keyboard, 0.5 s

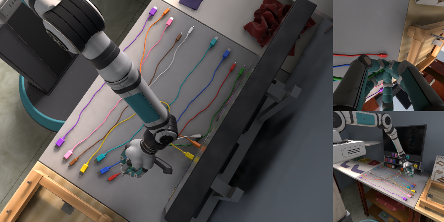R -124 1178 68, -50 76 -42, -85 -52 7, 5, tips 0 -17 145, 4 -5 143, 6 6 144, -5 3 144, -16 -1 145. Base. Camera 1274, 1 98 22, 100 -1 0

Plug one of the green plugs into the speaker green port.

> d17 r22 w32 k3 q20 j2 x3
